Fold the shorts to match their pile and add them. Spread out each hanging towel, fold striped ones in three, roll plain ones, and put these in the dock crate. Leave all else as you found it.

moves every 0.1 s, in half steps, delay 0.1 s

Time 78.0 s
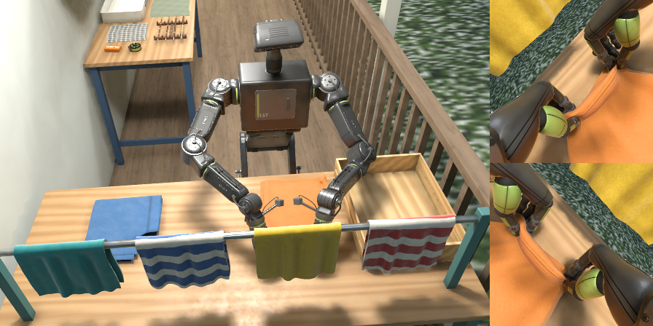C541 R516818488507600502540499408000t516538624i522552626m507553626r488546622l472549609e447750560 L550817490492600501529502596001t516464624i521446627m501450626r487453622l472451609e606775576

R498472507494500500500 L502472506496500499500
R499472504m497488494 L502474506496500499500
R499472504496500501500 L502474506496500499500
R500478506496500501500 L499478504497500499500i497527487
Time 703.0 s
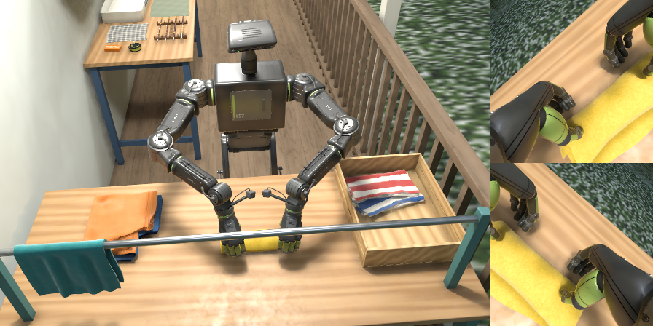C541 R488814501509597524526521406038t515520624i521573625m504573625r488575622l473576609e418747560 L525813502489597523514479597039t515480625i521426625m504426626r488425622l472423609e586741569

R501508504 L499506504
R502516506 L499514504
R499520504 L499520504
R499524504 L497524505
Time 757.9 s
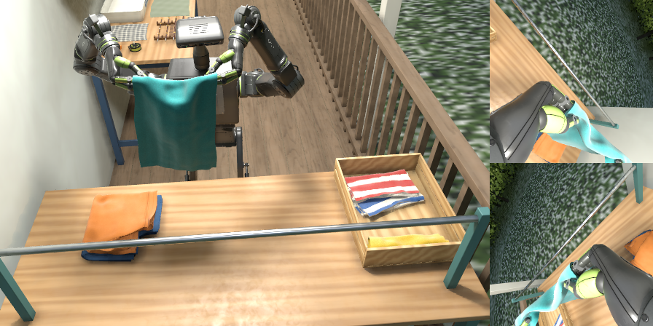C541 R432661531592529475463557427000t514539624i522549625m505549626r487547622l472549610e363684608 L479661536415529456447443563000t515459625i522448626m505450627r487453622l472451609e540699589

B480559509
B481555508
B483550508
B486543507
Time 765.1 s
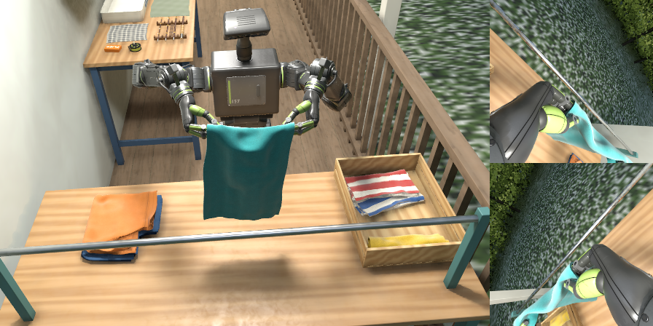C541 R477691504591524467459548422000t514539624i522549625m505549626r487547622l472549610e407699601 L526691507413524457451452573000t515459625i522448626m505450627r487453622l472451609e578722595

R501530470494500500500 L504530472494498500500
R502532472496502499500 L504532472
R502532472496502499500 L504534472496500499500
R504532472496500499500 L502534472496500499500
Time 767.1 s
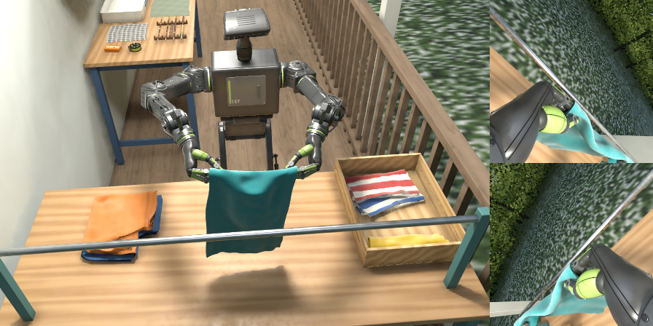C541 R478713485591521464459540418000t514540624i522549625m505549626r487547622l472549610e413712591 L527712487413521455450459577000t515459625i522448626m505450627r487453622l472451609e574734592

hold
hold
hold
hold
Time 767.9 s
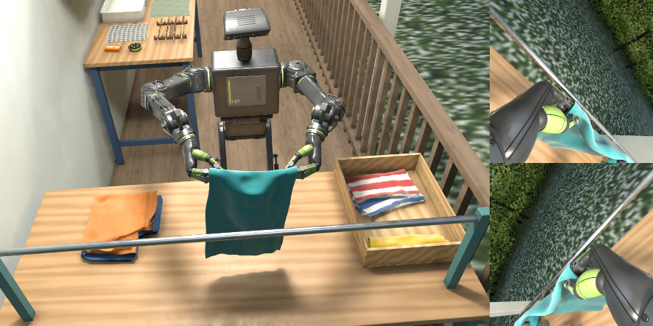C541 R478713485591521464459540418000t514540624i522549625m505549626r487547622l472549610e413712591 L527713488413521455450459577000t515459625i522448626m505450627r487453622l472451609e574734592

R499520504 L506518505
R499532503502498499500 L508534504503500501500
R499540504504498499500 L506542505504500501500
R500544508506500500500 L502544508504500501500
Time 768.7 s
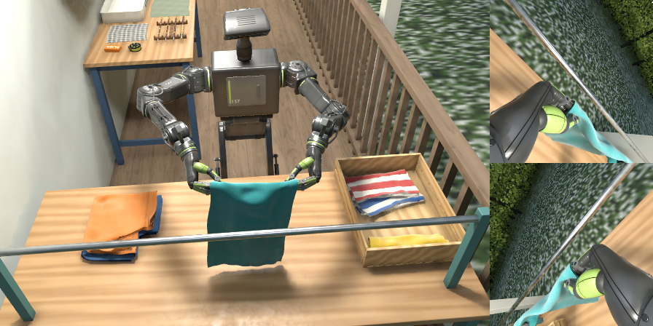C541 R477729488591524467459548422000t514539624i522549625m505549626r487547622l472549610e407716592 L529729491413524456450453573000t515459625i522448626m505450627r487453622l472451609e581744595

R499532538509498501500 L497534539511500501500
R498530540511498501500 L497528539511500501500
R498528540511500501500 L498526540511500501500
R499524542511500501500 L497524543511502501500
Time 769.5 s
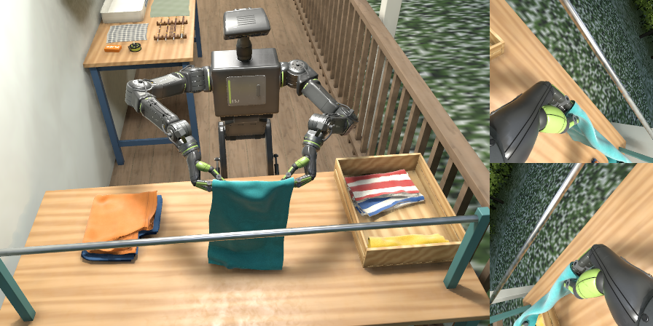C541 R476742505591529471459558430000t514539624i522549625m505549626r487547622l472549610e396714599 L528742508413529459451442565000t515459625i522448626m505450627r487453622l472451609e591753601

R499528542509500501500 L498526540508502500500
R497526539509500501500 L497528539511500501500
R499528538509498501500 L497528539511500501500e517512516
R499532538511498501500 L497530539509500501500e520510517
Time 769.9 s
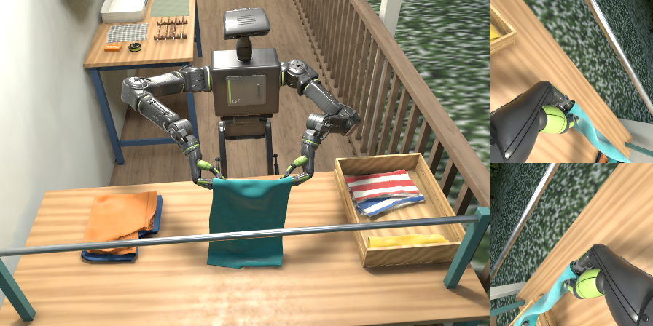C541 R476749513591531473459562434000t514539624i522549625m505549626r487547622l472549610e392714602 L527749516413531462451438561000t515459625i522448626m505450627r487453622l472451609e595757605

R499532538511500501500 L497530537509502501500
R499530536508500500500 L499530536508502500500
R497532537506500500500 L499532538508500500500
R499534536506500500500e492500507 L497532537508500500500
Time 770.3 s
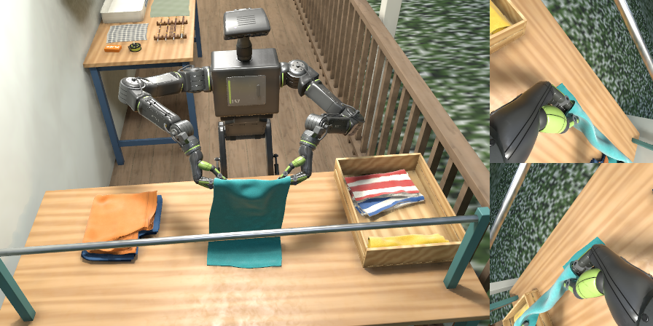C541 R475756521591533475459566438000t514539624i522549625m505549626r487547622l472549610e389716604 L527756524413533464451434557000t515459625i522448626m505450627r487453622l472451609e599760609

R499532536509500501500 L497532537508500500500
R499530538509498501500 L499532536507500502500
R499532538506498500500 L499532536507502502500
R499534536506500500500 L497532537506502500500
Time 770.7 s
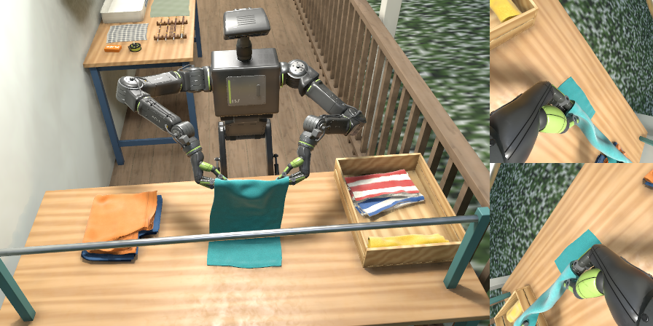C541 R475764529591535477459570441000t514539624i522549625m505549626r487547622l472549610e386716606 L526764532413535466452430553000t515459625i522448626m505450627r487453622l472451609e602763613

R499534536509500501500 L499532536508500500500
R497532537509500501500 L499532536508500500500
R497532537508500500500 L499532536508500500500
R499532538508500500500 L497532537509500501500
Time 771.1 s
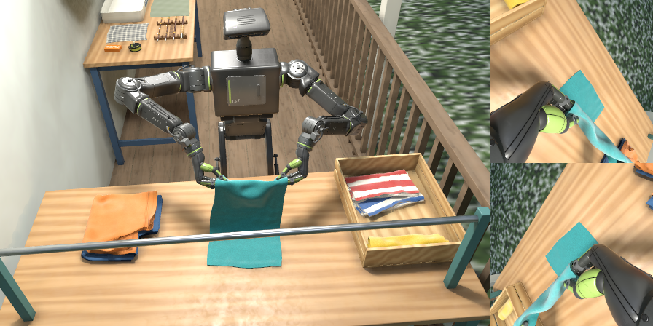C541 R474771536591536479458573446000t514539624i522549625m505549626r487547622l472549610e384719608 L526771539413537468451428549000t515459625i522448626m505450627r487453622l472451609e604766617

R499532536507500502500e495504504 L497532537509500501500
R499532536509500501500 L499532536506500500500
R499532538508498500500 L499532536506502500500
R497532539506500500500e487528506 L497532539508502500500
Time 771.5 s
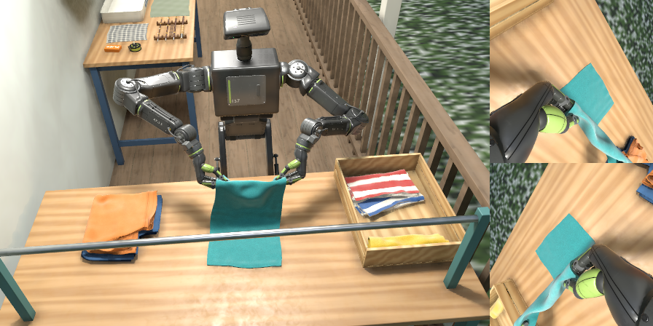C541 R474779544591538481458576450000t514539624i522549625m505549626r487547622l472549610e382720609 L525779547412538470452425545000t515459625i522448626m505450627r487453622l472451609e607769622

R497532537507500502500e485528507 L497530539508500500500
R499532536507500502500 L497530537506500500500
R499530536506500500500e491522505 L499530536506500500500
R499532538506500500500e486530509 L499532536506500500500
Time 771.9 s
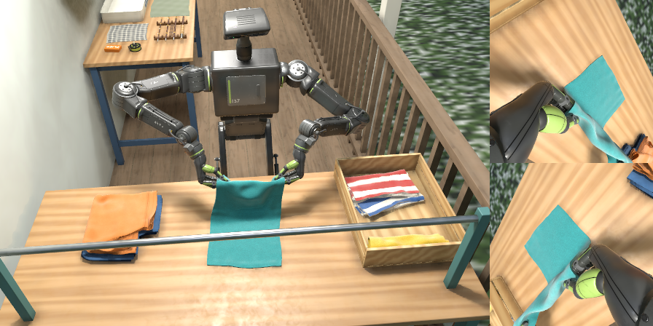C541 R474786552590539483457578454000t514539624i522549625m505549626r487547622l472549610e379726611 L525786555413540472452422541000t515459625i522448626m505450627r487453622l472451609e609771626

R499532538507500502500e491526505 L497532537506500500500
R497532537507500502500 L497532537506500500500
R497530537506500500500 L499530538506500500500
R497532539506500500500 L497532539508500500500
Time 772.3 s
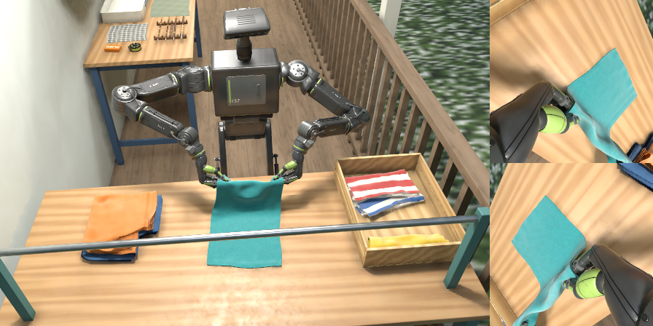C541 R473794560590541485457580458000t514539624i522549625m505549626r487547622l472549610e377731612 L524794563413541474452421537000t515459625i522448626m505450627r487453622l472451609e611773631

R499530538507500502500e492526507 L497530539508500500500
R499530538509500501500e494528506 L497528539508500500500
R497530539509500501500 L497528539508500500500
R498526540507500502500 L498528540506500498500e510500518
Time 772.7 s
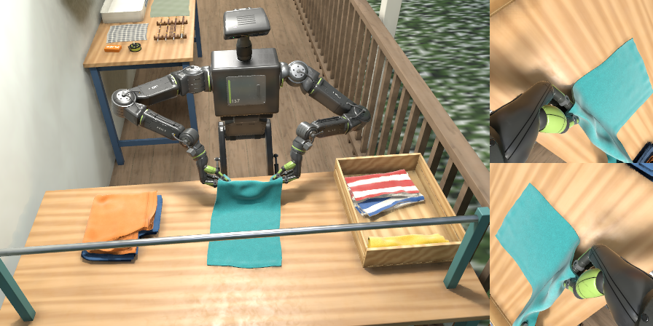C541 R473801568590542487456582463000t514539624i522549625m505549626r487547622l472549610e376736614 L524800571413543476452419532000t515459625i522448626m505450627r487453622l472451609e612775635

R498526540505500503500e491528511 L498528540506500498500e505498511
R498526540e492532513 L498524540e506502519
R497526543503502503500e493530513 L497524543504498499500
R497524543503502503500e495528512 L497524543503498497500
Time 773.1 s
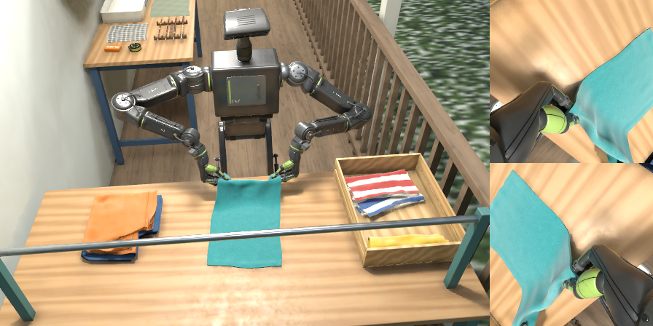C541 R472807577589544488454582465000t514539624i522549625m505549626r487547622l472549610e374742617 L523807579413544477450418529000t515459625i522448626m505450627r487453622l472451609e614775640

R498524540503500503500e492532515 L498524540
R498518534503500503500e495526512 L498516534501500497500
R498510528e499516509 L498510528503500497500
Re497506505
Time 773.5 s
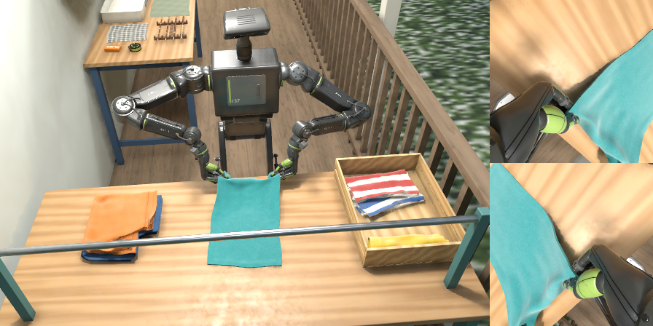C541 R472811584588546488453582467000t514539624i522549625m505549626r487547622l472549610e373747619 L523811587414547478448419527000t515459625i522448626m505450627r487453622l472451609e615776643

hold
R501498502 L501498502
L501498502
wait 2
R499500503 L500498500
hold
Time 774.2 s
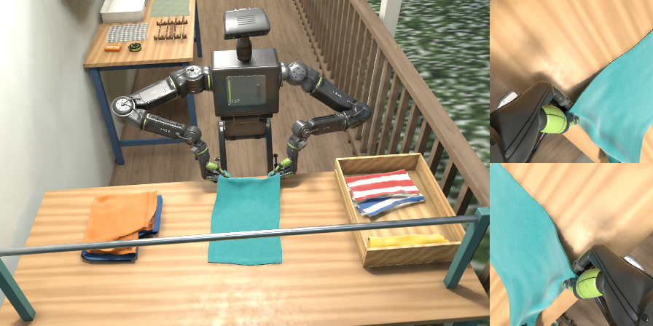C541 R472811584588546488453582467000t514539624i522549625m505549626r487547622l472549610e372747620 L523811587415547478448419527000t515459625i522448626m505450627r487453622l472451609e615776643

hold
hold
R498500501t505534482i497481491m500490494r500502500l500502500 L501500502t505465481i497519491m500511493r500498500l500498500
Rt503517492i498498498m499501497r500508500l499508501 L503500501t503483492i498506496m499499497r500492501l499493501
R497500503t501495499i499512500m498511498r499518500l499516501 L503502503t501506499i499490500m500489499r499480502l499484501
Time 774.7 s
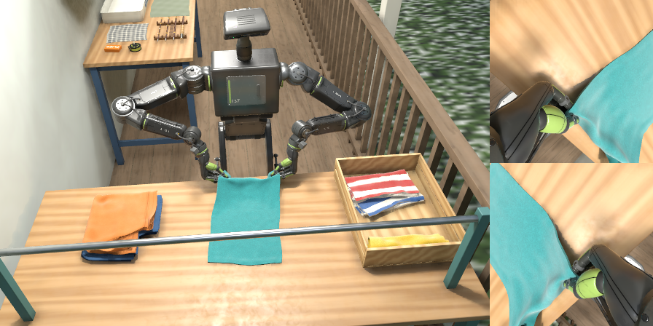C541 R471812584588546488453582467000t515539624i522549625m508549626r488548622l472550610e372747620 L523811587414547478448419527000t514459625i522448626m502450626r487452621l472450609e615776643

R497500503t500487500i500517500m498515500r499522502l500516500 L503502503t501515500i500485501m501486500r500485500l500482500
R497500503t501484501i500516499m498515500r500513500l501510499 L503500503t501518500i500485499m502485499
R497502503t500488501i500510499l501507499 L503500503t500513500i500491499m501490499r501495499l501493499
Rt500496501i500503500m499504500r501500499 L503500503t500504500i500498499m501496499
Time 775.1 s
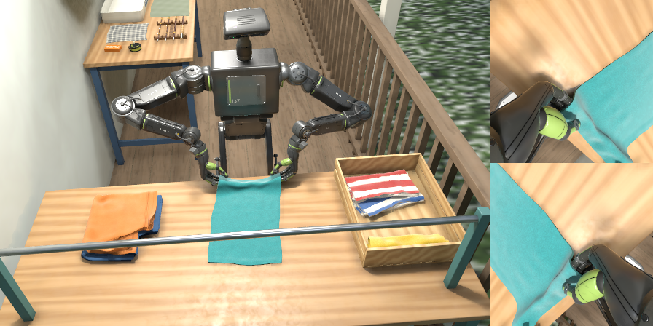C541 R471812585588546488453582467023t515528624i521567625m504566625r487568622l472566610e372748621 L524812587415547478448419527024t515473624i521433626m504434625r487436622l472432609e616776644

R499500503 Lr500497500
Rt500501500 L501500502
Ri500499500 L501500502
Lm500501501
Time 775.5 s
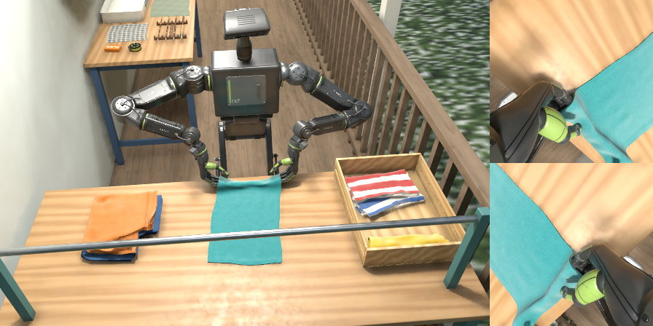C541 R470812585588546488453582467027t515526625i521568625m504568625r488568622l472569609e372748621 L524812588414547478448419527027t515474624i521432625m504432625r488432622l472430609e616776645

hold
R498498501
L503498501
R494498502 L507498502
R489498504 L512498505
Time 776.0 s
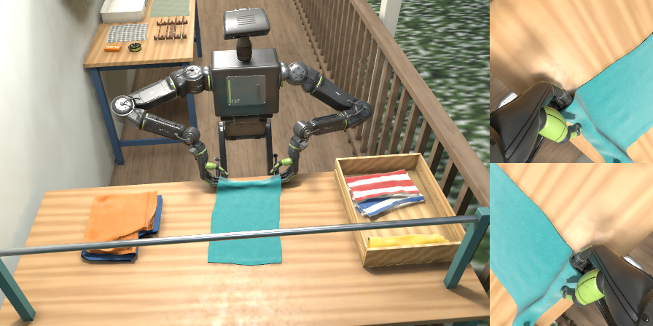C541 R470812585588546488453582467026t515526624i521568625m504568625r488568622l472569609e371747622 L525812588415547478448419527027t515474624i521432625m504433626r488432622l472430609e616775645

R480498504 L518498505
R475498501 L523498506
R475498499499502503500 L526498504499498498500
R475498499497502505500 L526496504497498497500
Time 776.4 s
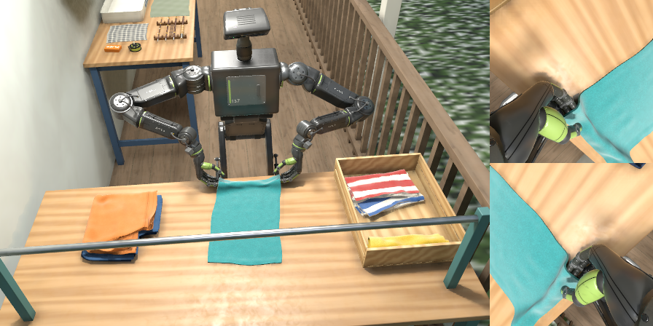C541 R465812585588547488452581467026t515526624i521568625m504568625r488568622l472569609e369746626 L529812588415547477448419527027t515474624i521432625m504433626r488432622l472430609e619771649

R477496499496504508500 L526496502496498493500
R477494499494504508500 L523496501495496491500
R477494499492504509500 L523494499495496491500
R476496497492504509500 L523496499495496491500
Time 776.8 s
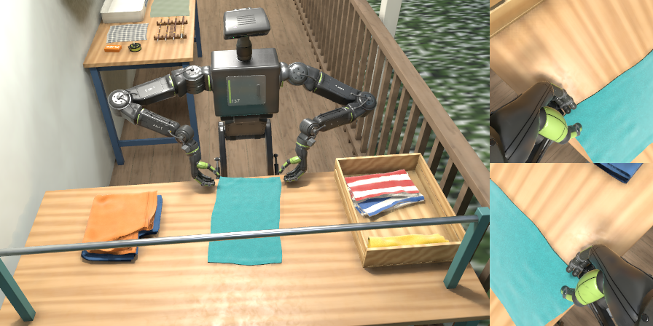C541 R459812584584551483446577465026t515526624i521568625m504568625r488568622l472569609e367745630 L535812588418551474443423528027t515474624i521432625m504433626r487432622l472430609e621768651

R482496497496504508500 L519496500496498493500
R489496499497502505500 L513496500496498495500
R496498499
R498500501
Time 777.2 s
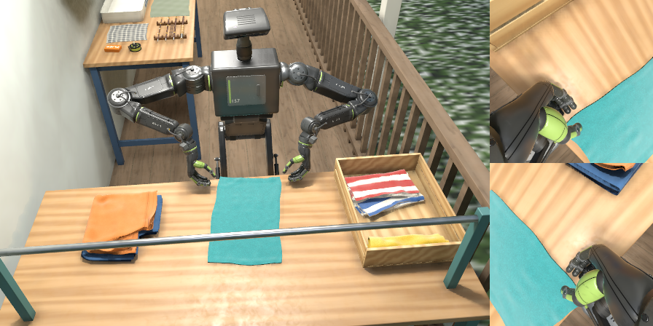C541 R457811584582554481443574464026t515526624i521568625m504568625r488568622l472569609e366745632 L538811588421554471439426529027t515474624i521432625m504433626r487432622l472430609e622766652

hold
hold
R497488497501502504500t500496500i500504500m500504500r500504500l500504500 L506490498501498497500t500503500i500497500m500496500r500496500l500496500
R493478492502504508500 L510480493504498492500
R494468481504504511500m500503500 L509470482507496487500t500503500i500497500
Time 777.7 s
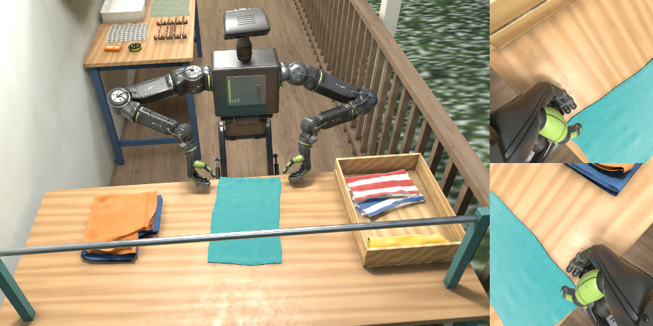C541 R456810583581556480441573465030t515525624i521569625m504570625r488570622l472571609e366744631 L539810588422555471438427528029t515475624i521431625m504431626r487430622l472428609e622766651

R497464471502504514500 L505464475506496486500
R501470475497498518500 L499470477501504483500
R503478482494490521500 L497480484495512478500
R505484488491484524500e520484462 L496484489492516475500
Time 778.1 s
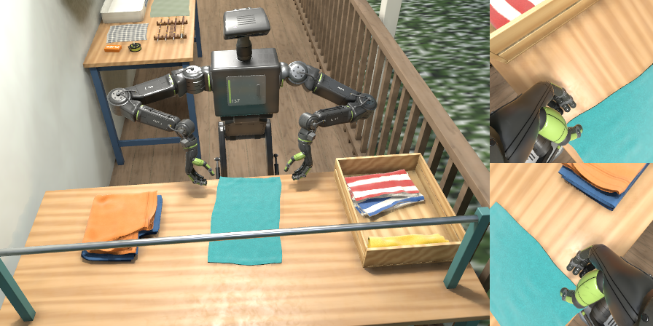C541 R455804578574565480433565465034t515522624i521571625m504571625r488572622l472573609e369742625 L540804583429565473430434527033t515477624i521429625m504429626r487428622l472426609e619768642

R505484490489482524500 L495484489492518475500
R507484489490482522500 L494484487492518475500
R508484487490484522500 L493484485492516475500
R510484484489484524500 L493484483492516475500
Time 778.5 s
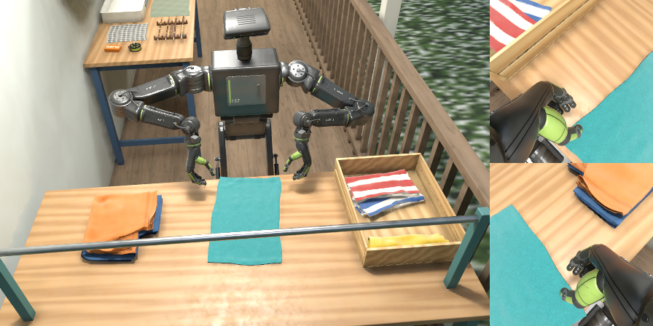C541 R456802575564575484428550452034t515522624i521571625m504571625r488572622l472573609e373739617 L539802580439576477423450540033t515477624i521429625m504429626r487428622l472426609e614769633

R511484482489482524500 L492484481493518477500
R511484482491482524500 L490484482493518477500
R511482482490484522500 L490484482492518475500e476490457
R514484483488484523500 L490484480492518475500e474486458
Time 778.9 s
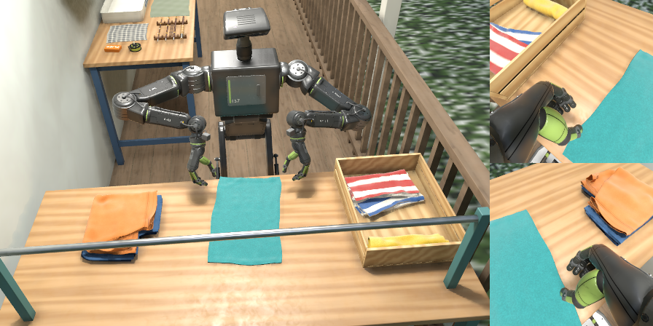C541 R458799571551585485428533439034t515522624i521571625m504571625r488572622l472573609e379736610 L538799576451585480422467553033t515477624i521429625m504429626r487428622l472426609e609769625

R513486481489482524500 L491484478492516475500
R514486479491482524500 L489486478493516477500
R514486479490484522500 L489488478492518475500
R515488481488484523500e533478471 L490488476492518475500
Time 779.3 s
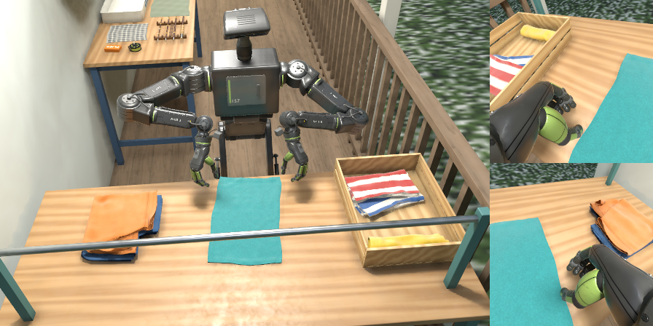C541 R460796566536592484433513427034t515522624i521571625m504571625r488572622l472573609e386733603 L536796570467592480425487565033t515477624i521429625m504429626r487428622l472426609e604766617

R514490479489482524500e539480471 L490490476492516475500
R516492478491482524500 L488492476492516475500
R516494476490482522500 L488494476493518477500
R515494474493480517500 L490496474497522482500
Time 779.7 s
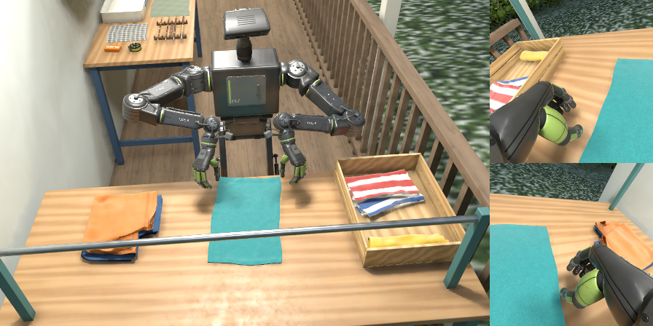C541 R463795561523595481441498419034t515522624i521571625m504571625r488572622l472573609e393730597 L534795565480596479432502574034t515477624i521429625m504429626r487428622l472426609e599764611

R514496472498476513500 L490498469498524488500
R515500468500472508500 L489498466502528493500
R518504463504470505500 L488502462505530496500e506482498
R519506461506470505500 L489504457505530496500e506482498
